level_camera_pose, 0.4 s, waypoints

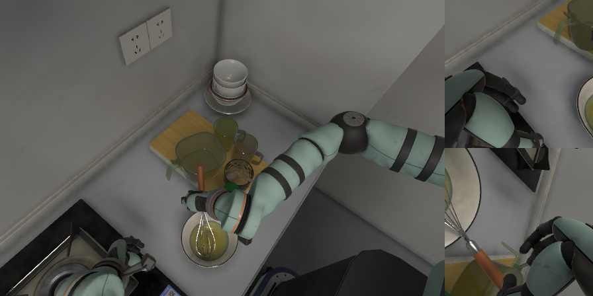R 11 633 257, 14 74 65, -97 22 -4, 20, tips 14 17 91, 14 62 92, 5 37 62. L -113 632 108, 49 87 7, 62 -29 -73, 40, tips 12 -13 105, 18 -66 105, 3 -65 105. Camera 796, 8 85 53, 100 -9 0
R503658314514574565403522496020t500500500i500500500m500500500 L472658277549587507562471427040t500500500i500500500m500500500

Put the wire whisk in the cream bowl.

R513644329514574566403522496020m500500499 Lm500501500
